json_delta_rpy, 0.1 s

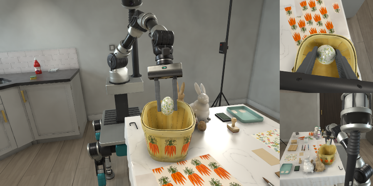R 703 163 208, 43 -6 -90, -32 -94 -9, 50. Camera 1286 -13 489, -93 12 -34, 14 99 -5

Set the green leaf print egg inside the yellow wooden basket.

{"arm": {"position": {"x": -0.1, "y": 0.0, "z": -10.9}, "grip": 0.37}}
